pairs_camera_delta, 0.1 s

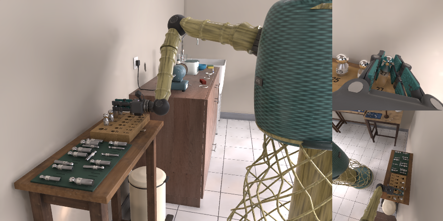R -250 -29 1389, -97 -5 24, 24 -30 92, 26. Camera 510, 0 -95 -31

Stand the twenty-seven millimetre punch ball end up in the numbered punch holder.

position x=+0 y=+2 z=+0 rotation rx=+0.0 ry=+0.0 rz=+0.1 grip=-3
